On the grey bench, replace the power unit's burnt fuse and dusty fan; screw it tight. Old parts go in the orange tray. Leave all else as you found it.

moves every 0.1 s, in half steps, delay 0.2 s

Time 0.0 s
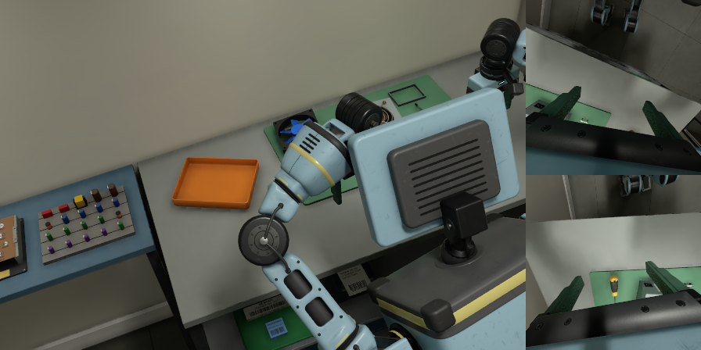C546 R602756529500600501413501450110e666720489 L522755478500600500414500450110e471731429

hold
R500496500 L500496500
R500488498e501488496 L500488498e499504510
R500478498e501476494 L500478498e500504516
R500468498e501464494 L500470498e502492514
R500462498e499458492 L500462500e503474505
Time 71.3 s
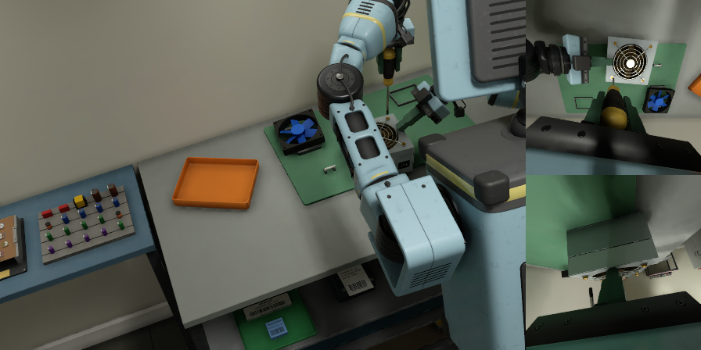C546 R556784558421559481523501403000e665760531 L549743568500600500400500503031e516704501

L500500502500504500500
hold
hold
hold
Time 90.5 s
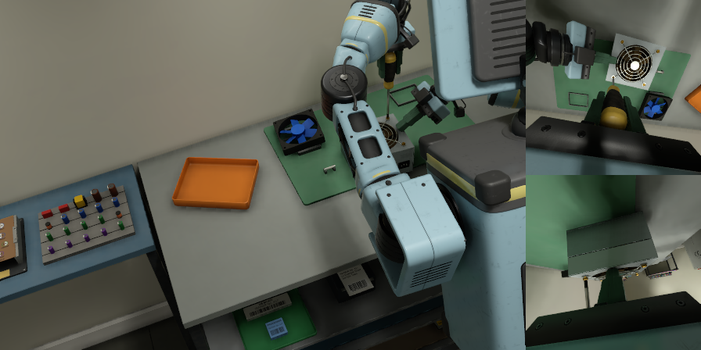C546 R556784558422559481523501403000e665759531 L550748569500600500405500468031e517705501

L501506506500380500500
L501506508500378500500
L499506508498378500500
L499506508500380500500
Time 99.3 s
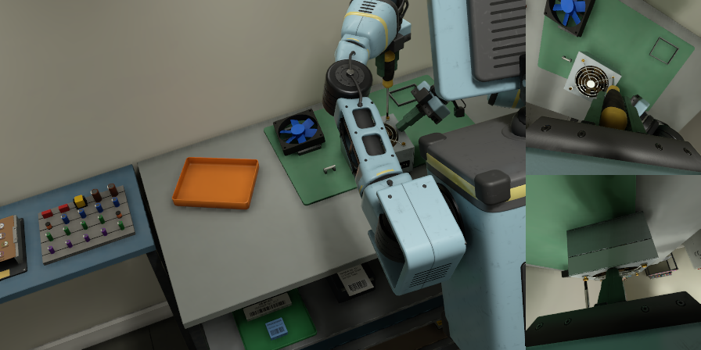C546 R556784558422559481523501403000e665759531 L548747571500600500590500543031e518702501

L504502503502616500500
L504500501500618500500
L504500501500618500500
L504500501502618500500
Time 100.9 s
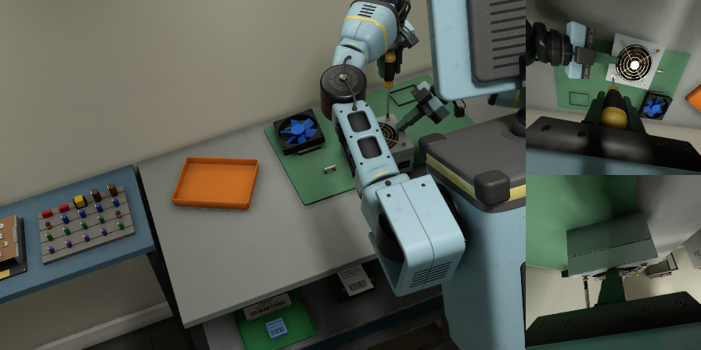C546 R556784558422559481523501403000e665759531 L549747569500600500403500477031e516705501

L503506507500392500500
L501506506498384500500
L501506508500382500500
L499506508500382500500
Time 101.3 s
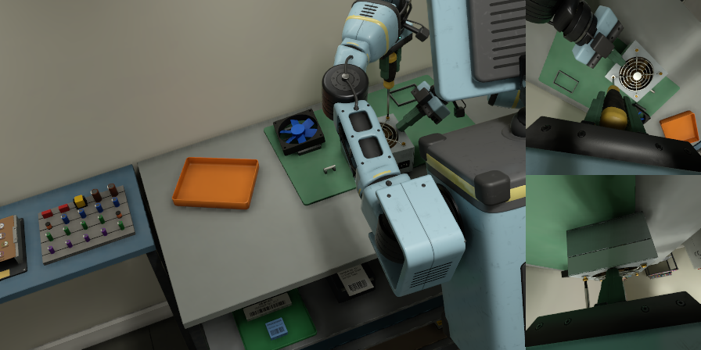C546 R556784558422559481523501403000e665759531 L550747569500600500433500426031e517705501

L499506508500382500500
L499506508500382500500
L497506508500382500500
L497506506500382500500
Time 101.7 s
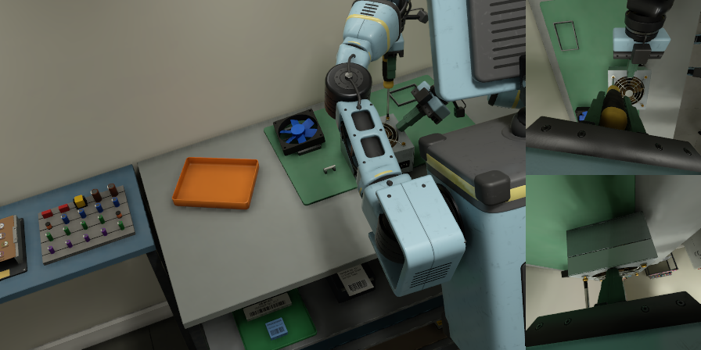C546 R556784558422559481523501403000e665759531 L550747570500600500513500401031e519704501

L495506505500384500500
L495506505500384500500
L495506505500382500500e498492498
L495506503500382500500
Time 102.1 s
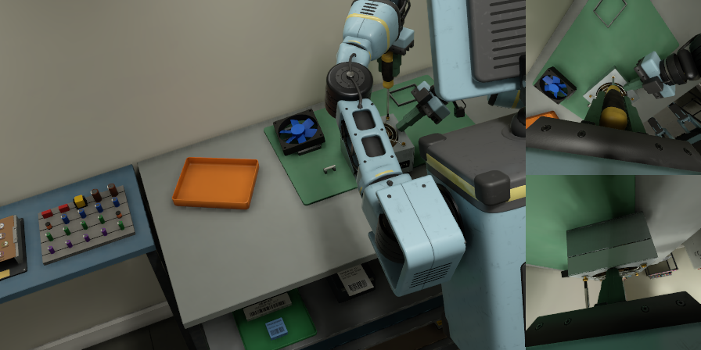C546 R556784558422559481523501403000e665759531 L549747571500600500584500446031e519704501

L495506503500382500500
L496506501498382500500
L496506501498382500500
L496506499500382500500
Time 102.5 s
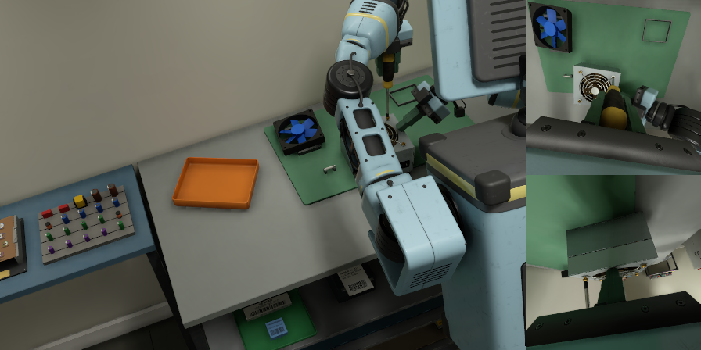C546 R556784558422559481523501403000e665759531 L548747571500600500596500529031e519702501

L498506498500382502500
L498506498500382500500
L498506500498382500500
L500506500498382500500
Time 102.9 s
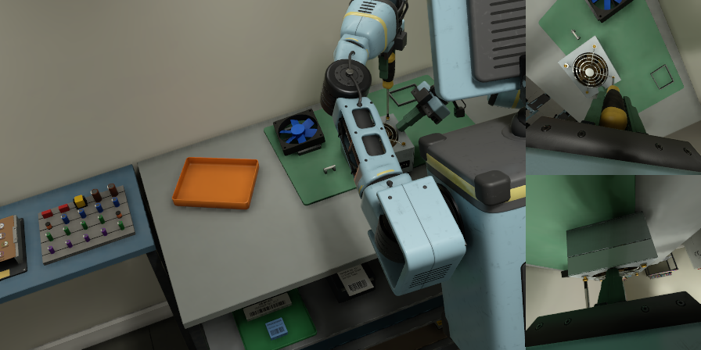C546 R556784558422559481523501403000e665759531 L548747570500600500529500596031e517701500

L502506498498382502500
L502506498500384500500e497484495
L500506500500418500500
L500506502500464500500
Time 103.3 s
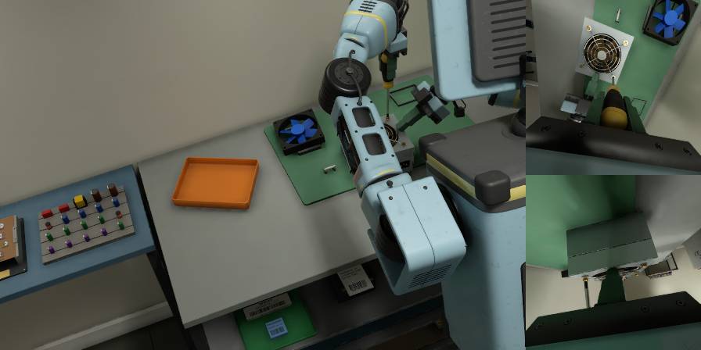C546 R556784558422559481523501403000e665759531 L548747569500600500455500589031e517700500

hold
hold
L500500502500498500500
L500496502500506500500
L499496504500544500500
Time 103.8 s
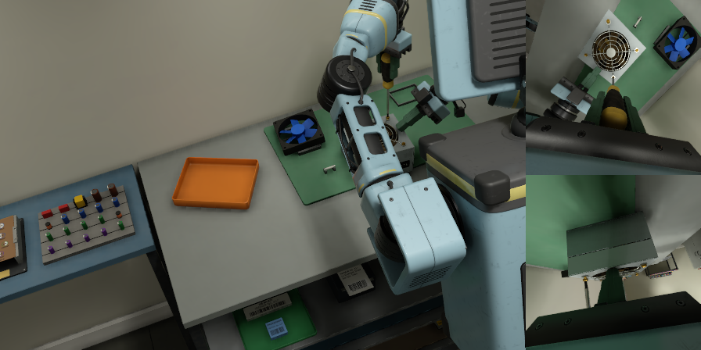C546 R556784558421559481523501403000e665760531 L548747569500600500434500575031e517698499

L497496506500586500500
L497500506502606500500
L497500506502610500500
L497502506500610500500
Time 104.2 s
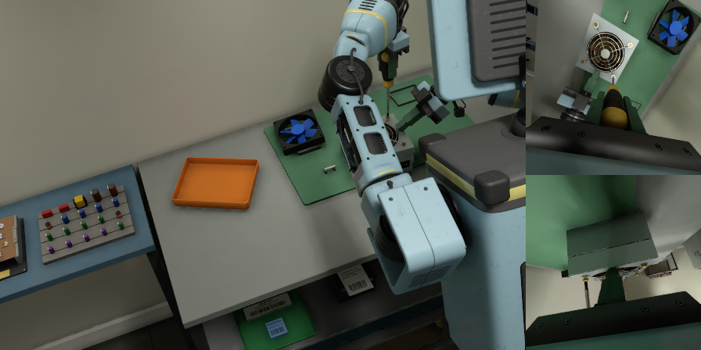C546 R556784558422559481523501403000e665759531 L548746570500600500471500596031e517699500

L499500506500610500500
L501500506502608500500
L501500504502608500500
L501502504500610500500
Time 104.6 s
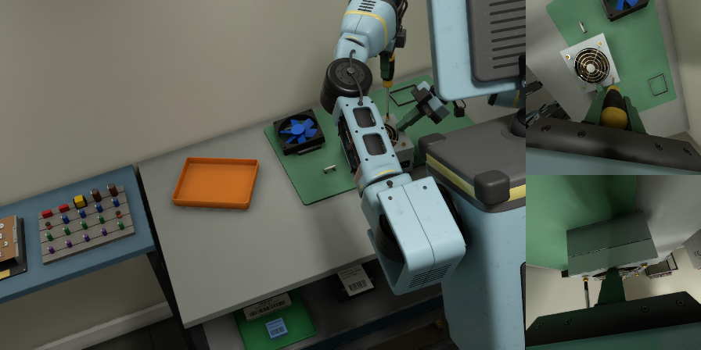C546 R556784558422559481523501403000e665759531 L548746571500600500550500586031e518701500

L503502505500610500500
L505500505502610500500
L504500503502608500500
L504500501500608500500
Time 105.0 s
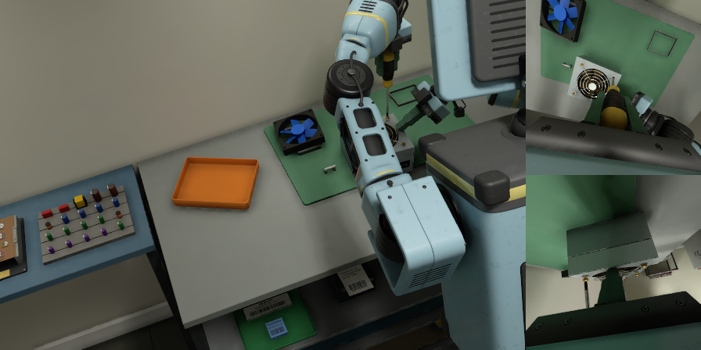C546 R556784558422559481523501403000e665759531 L548747571500600500598500521031e519702501

L502502500500610500500
L504502501500610500500
L502502500500602500500
L502504500500564500500
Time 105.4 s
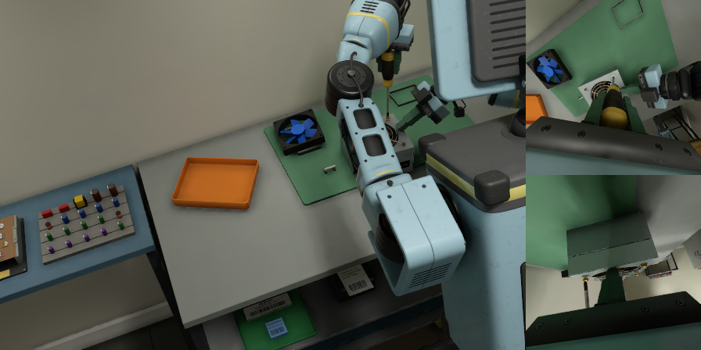C546 R556784558422559481523501403000e665759531 L549747571500600500587500452031e519703501

L500508502500514500500
L497508504500458500500
L495508505500412500500
L495506505500392500500
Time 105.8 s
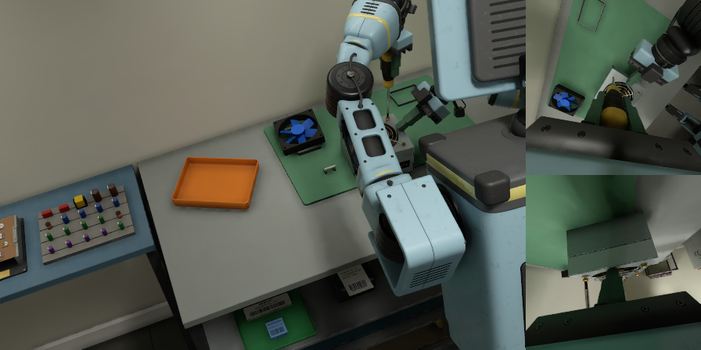C546 R556784558422559481523501403000e665759531 L550747571500600500559500420031e519704501

L495506503500388500500
L495506503500390500500
L494506501500390500500e494492499
L496506501500388500500
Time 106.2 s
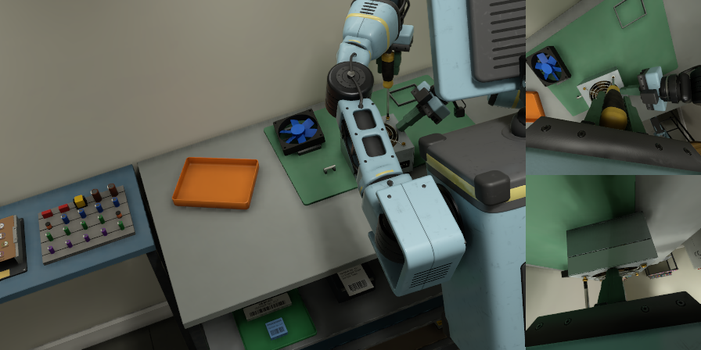C546 R556784558422559481523501403000e665759531 L549747571500600500597500475031e519704501

L496506501498388500500
L496506499498390500500
L498506500500388500500
L498506498500388500500
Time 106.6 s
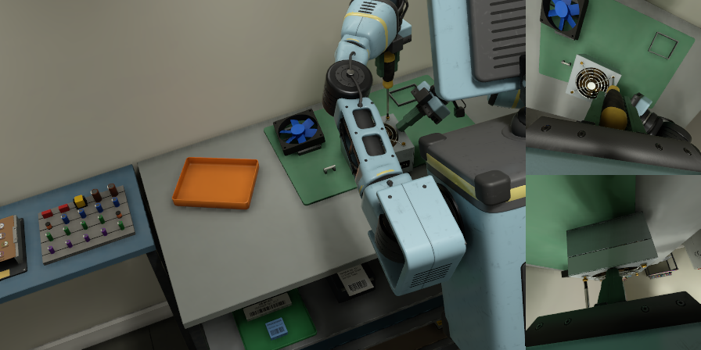C546 R556784558422559481523501403000e665759531 L548747571500600500578500562031e518702501

L498506498498388500500
L500506500498388500500
L500506498498388500500
L502506498500390500500
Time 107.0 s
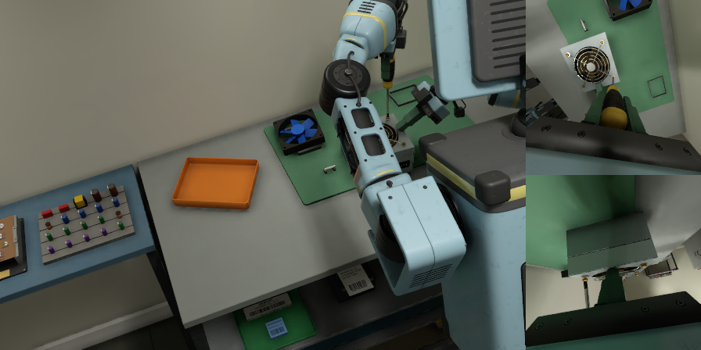C546 R556784558422559481523501403000e665759531 L548747570500600500507500600031e517701500

L502506498500398500500e498488498
L502506500498436500500
hold
hold
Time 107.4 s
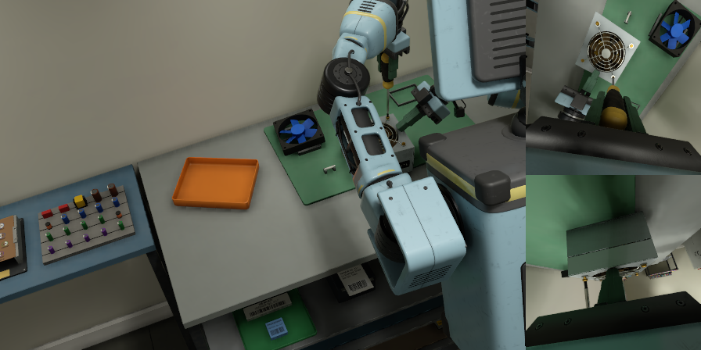C546 R556784558422559481523501403000e665759531 L548747569500600501437500577031e516699499

L500506502
L500502502
L500490502500506500500
L500478502500518500500
L494478501500546500500
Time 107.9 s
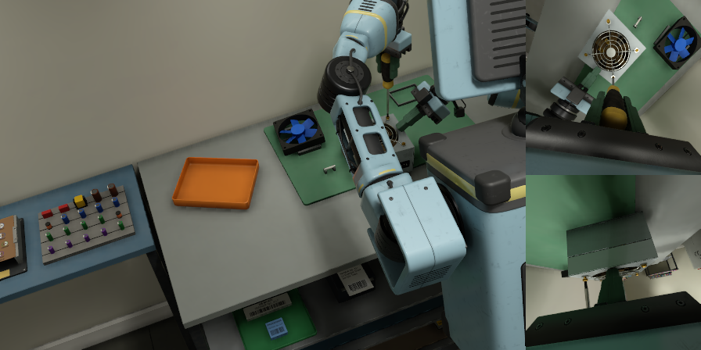C546 R556784558421559481523501403000e665759531 L548747569500600500434500575031e517698499

L486492500500572500500
L482500501502592500500
L480500501502604500500
L480500499500608500500
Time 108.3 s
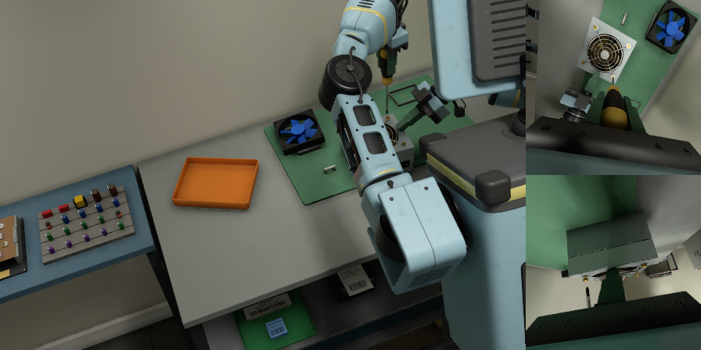C546 R556784558422559481523501403000e665759531 L547744569500600500461500592031e516698499

L482500499500610500500
L482500499502614500500
L482498499502616500500
L482500499500616500500
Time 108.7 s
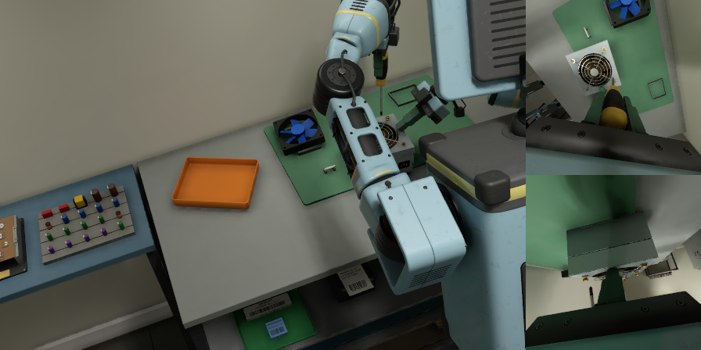C546 R556784558422559481523501403000e665759531 L543744569500600500539500592031e513699499

L484500500500616500500
L484500498502616500500
L482500497502618500500
L482500495500618500500
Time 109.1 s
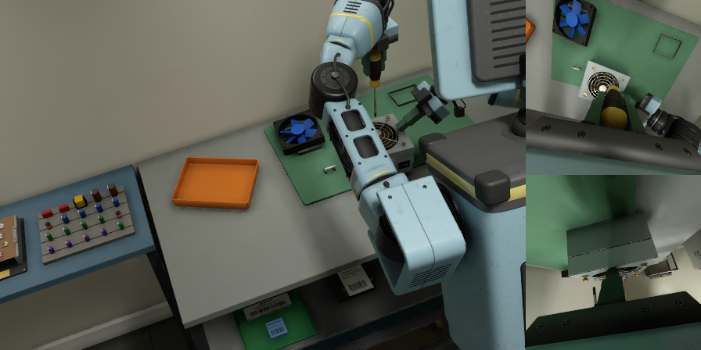C546 R556784558422559481523501403000e665759531 L539744568500600500596500529031e510701498

L484500496500618500500
L485500494500616500500
L481500493502618500500
L481500493502618500500e481498493
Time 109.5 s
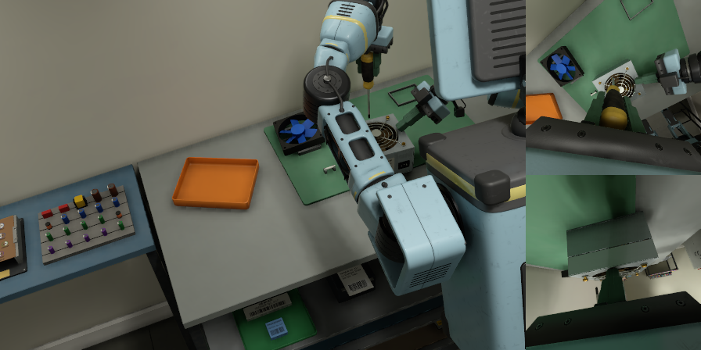C546 R556784558422559481523501403000e665759531 L536743567500600500583500445031e507702497

L481500493500616500500e483498492
L483498494500616500500
L479500493500616500500
L479500493500618500500
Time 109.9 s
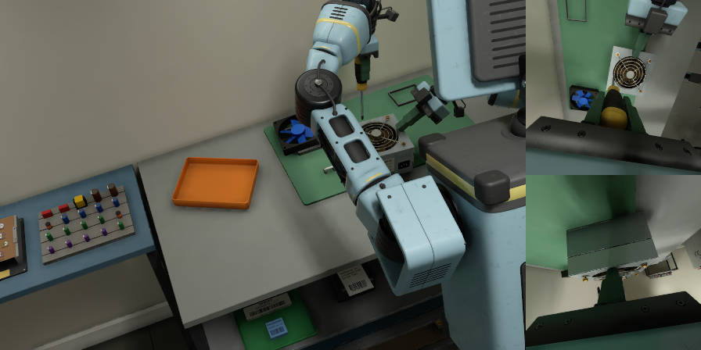C546 R556784558422559481523501403000e665759531 L531743565500600500500500400031e502703495

L479500493500618500500
L477500493502616500500
L477500493502612500500
L479500495500600502500
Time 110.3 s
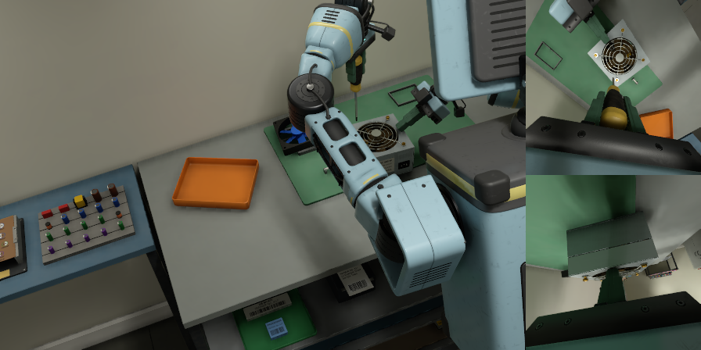C546 R556784558422559481523501403000e665759531 L527743563500600500430500428031e499704494

L484500498500584502500
L490500501500554500500
L496500501500522500500
L498500502500506500500
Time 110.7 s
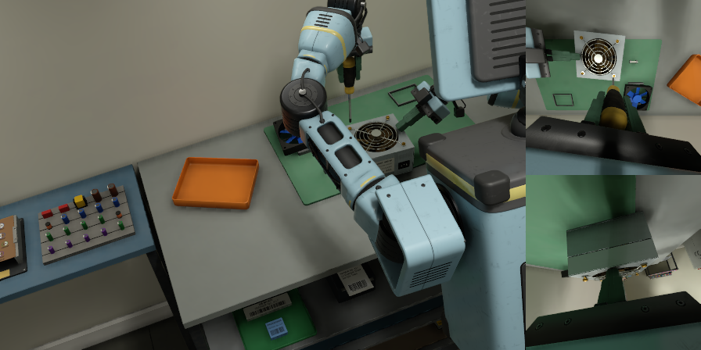C546 R556784558422559481523501403000e665759531 L523743562500600500400500495031e495705492

hold
hold
hold
hold
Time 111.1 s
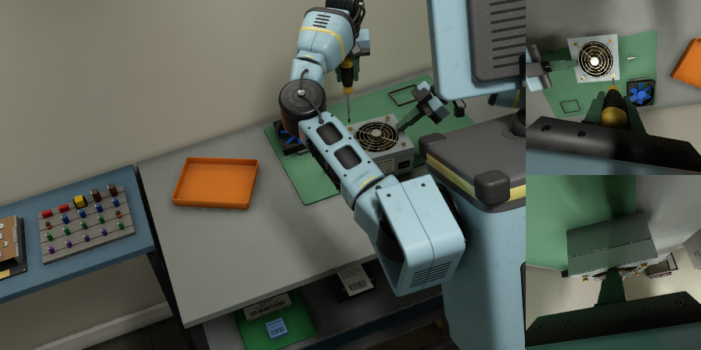C546 R556784558421559481523501403000e665759531 L522743562500600500400500505031e495705492

L500512500
L502522500
L500524502
L500518502
L500516502
L500514502
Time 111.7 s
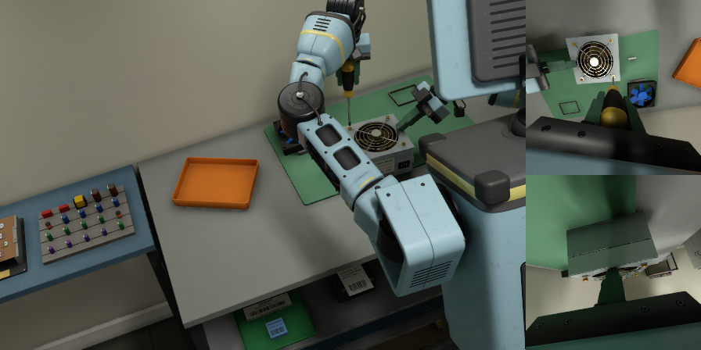C546 R556784558421559481523501403000e665759531 L522746562500600500400500505031e494707492

L500510502
hold
hold
hold
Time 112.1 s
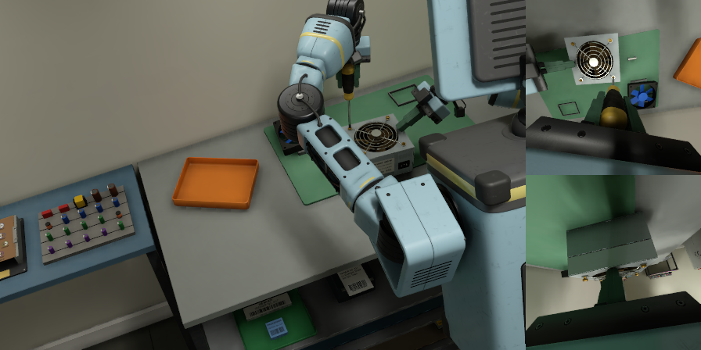C546 R556784557422559481523501403000e665759531 L523748562500600500400500505031e494708492

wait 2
L499508504500492500500
L501508504500452500500
L503508505498410500500e504494501
L503508505500388500500e502492500
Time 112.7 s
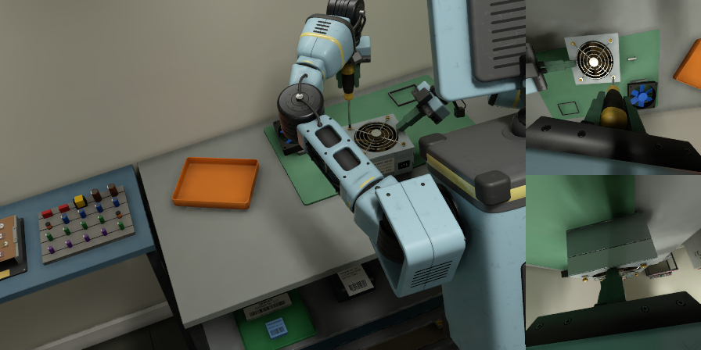C546 R556784557421559481523501403000e665759531 L523748562500600500400500499031e494708492

L503506507500384500500e502494498
L501506506500384498500
L501506508500384498500
L501506508500384498500
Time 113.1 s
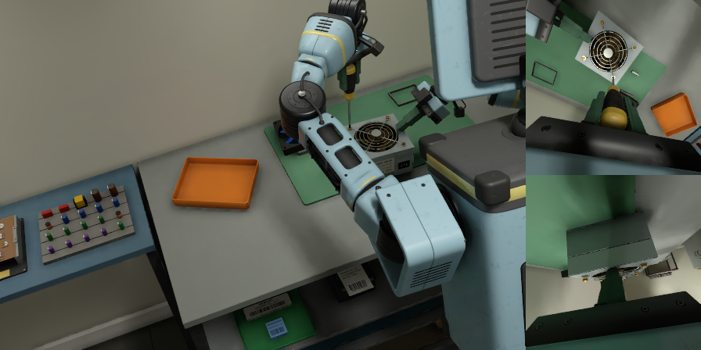C546 R556784557421559481523501403000e665759531 L523748562499600500425500433031e495706492

L501506508500384500500
L499506508500384500500
L497506508500384498500
L495506507500384498500
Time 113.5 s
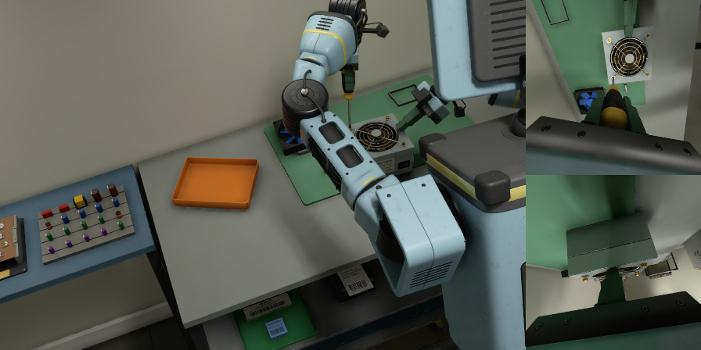C546 R556784558422559481523501403000e665759531 L524748563499600500502500400031e496705493

L495506507500384500500
L495506505500384500500
L495506505500384500500
L493506503500384500500e497488495
